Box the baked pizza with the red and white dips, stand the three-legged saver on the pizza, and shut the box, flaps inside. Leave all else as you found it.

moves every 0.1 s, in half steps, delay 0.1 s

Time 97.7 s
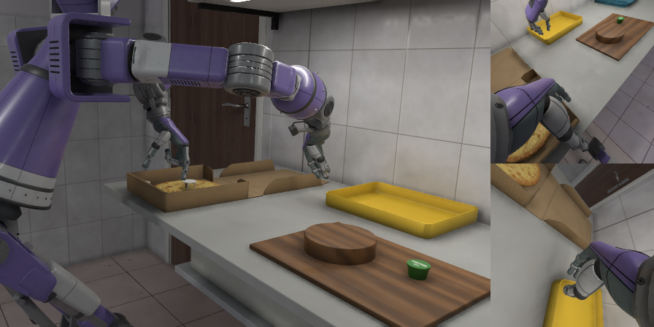C512 R554571563539592497477513596022t515528625i521565626m504565625r488566622e501501485 L449566538476589460408466479060t515504625i515403625m506456574r490460566e421488621

B475484553
B471481562
B469479568
R502500499 B470480567
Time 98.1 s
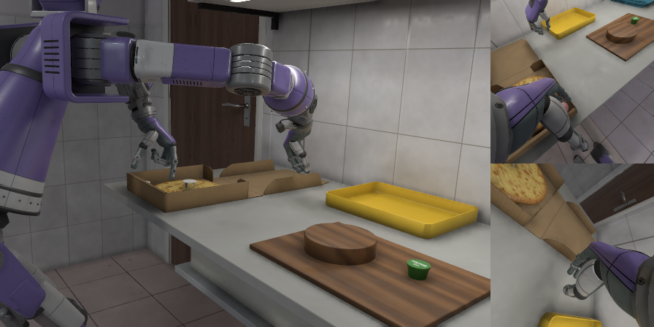C512 R540570579539592504460513591022t515528625i521565626m504565625r488566622e502501493 L440566536484589457413466463060t515504625i515403625m506456574r490460566e399488613

B471481563
B476484554
B481487542
B489492525
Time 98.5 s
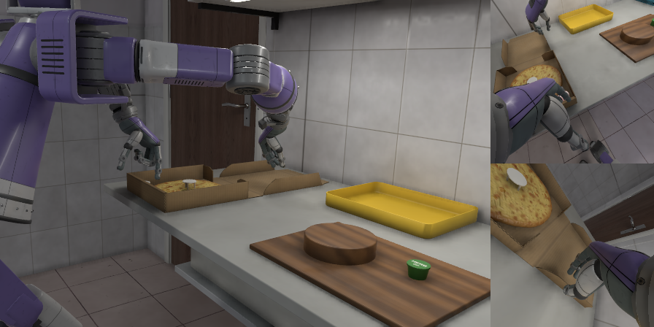C512 R524570592538592511445513583022t515528625i521565626m504565625r488566622e501501501 L433566533492589455421467449060t515504625i515403625m506456574r490460566e379488602

hold
L501500504500502500500
hold
hold
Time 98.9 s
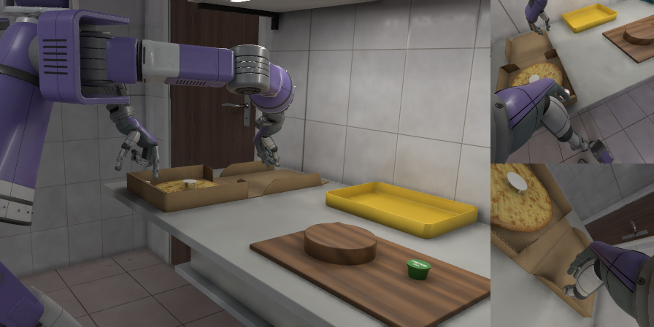C512 R523571593538592511444513582022t515528625i521565626m504565625r488566622e501501502 L433566533492589455421467448060t515504625i515403625m506456574r490460566e378488601

hold
hold
hold
R508522502503500497500 L493518496
